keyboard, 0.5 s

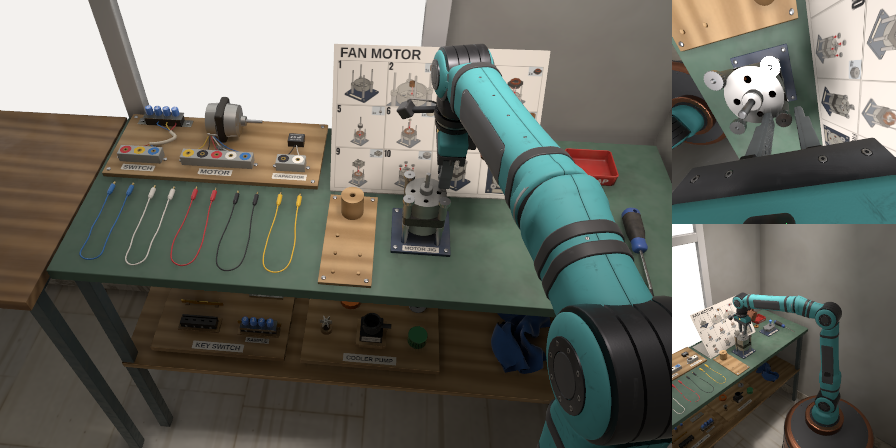R 194 751 789, 0 100 0, 9 0 100, 30. Camera 882, -1 75 67, 100 1 0

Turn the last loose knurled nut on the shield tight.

> s1 q59
